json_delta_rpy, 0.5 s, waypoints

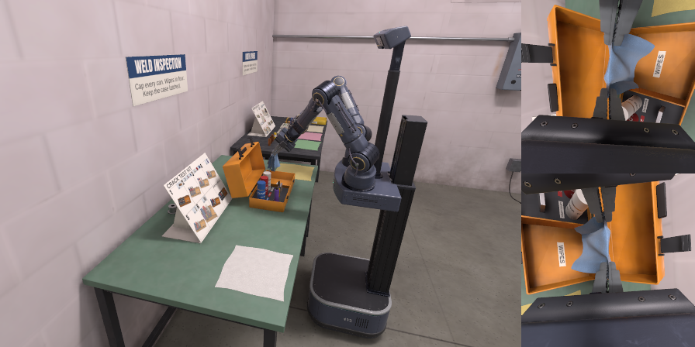R 528 -117 234, 58 38 -72, 78 1 63, 2. L 527 -27 235, 62 -10 -77, -78 0 -63, 3. Base. Camera 203 1543 804, 23 -89 -40, -97 -26 2

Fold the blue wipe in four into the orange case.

{"right": {"position": {"x": 55.3, "y": -2.9, "z": -17.5}, "rotation": {"roll": 0.3, "pitch": -4.9, "yaw": 0.1}, "grip": 0.03}, "left": {"position": {"x": 55.3, "y": -2.0, "z": -18.1}, "rotation": {"roll": -0.1, "pitch": -4.9, "yaw": 0.1}}, "base": {"forward": 0.1, "left": -0.1, "turn_left": 0.0}}
